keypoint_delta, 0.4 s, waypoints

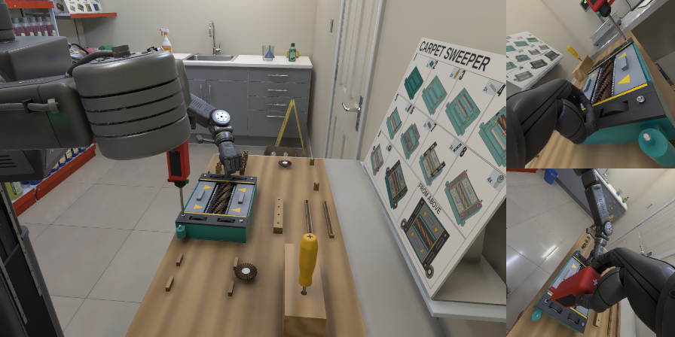R -171 283 705, 3 100 0, 15 0 99, 35, tips 14 14 104, 19 62 105, 5 62 104, -9 36 47, -18 35 43. L -71 489 921, 11 94 -32, -32 34 89, 0, tips 14 -35 89, 17 -43 92, 6 -36 59, -9 -34 52, -18 -33 47. Base. Camera 548, 1 44 90, 100 -1 0

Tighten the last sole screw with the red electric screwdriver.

R501505500501499515497499485t504543481i499479493m499479491r500500500l500500500 L500504500498501504501498496t501501500i500503499m500500500r500500500l500500500 B500500500
